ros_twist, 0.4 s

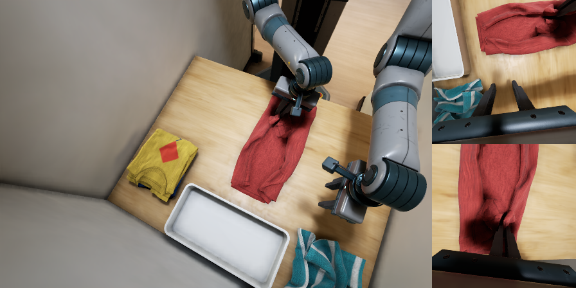R 383 -9 44, -3 -19 -98, -15 -97 19, 6. L 651 171 132, -1 -9 -100, -99 15 0, 46. Camera 789 -23 812, -27 -21 -94, -31 94 -12

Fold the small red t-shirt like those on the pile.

right_twist: {linear: {x: 0.001, y: 0.001, z: -0.016}, angular: {x: -0.02, y: 0.00, z: 0.00}}
right_gripper: {position: 0.007}
left_twist: {linear: {x: 0.000, y: 0.000, z: 0.000}, angular: {x: 0.00, y: 0.00, z: 0.00}}
left_gripper: {position: 0.046}
